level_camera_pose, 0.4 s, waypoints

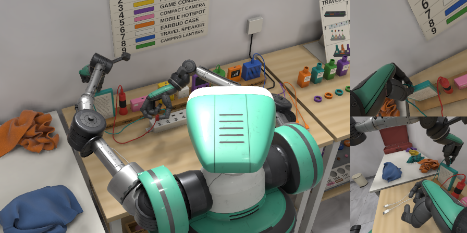R -62 1150 1242, -7 71 -70, -99 1 10, 10, tips 18 29 106, 18 65 108, 6 43 74, -10 40 66, -22 39 60. L -283 1137 1415, -1 100 7, 53 7 -84, 0, tips 14 -38 124, 16 -54 126, 6 -45 63, -10 -43 56, -22 -42 51. Base. Camera 1324, 0 67 74, 100 -1 0
R484787560493571430401501510010t500500500i500500500m500500500r500500500l500500500 L429784604499600507553507416000t500500500i500500500m500500500r500500500l500500500 B500500500

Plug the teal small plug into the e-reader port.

R484788561493571430401501510011t500499500i501500500 L429787603499600506554506416000t506473488i506529485r500501500
